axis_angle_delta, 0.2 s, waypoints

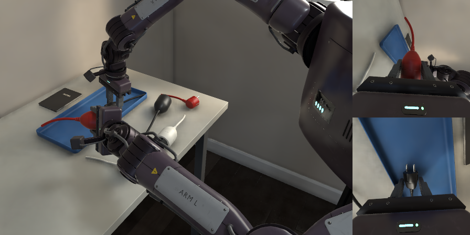R 540 -509 25, 12 -8 -99, 54 -83 13, 39. L 588 -297 127, 36 -88 -29, -15 -36 92, 49. Camera 516 388 618, -17 -79 -59, -98 20 0

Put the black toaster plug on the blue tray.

right position: 0.0 0.0 0.0; rotation: 0.32 -0.93 0.20 0.1; gripper: 5.1
left position: 0.0 0.0 0.0; gripper: 4.0
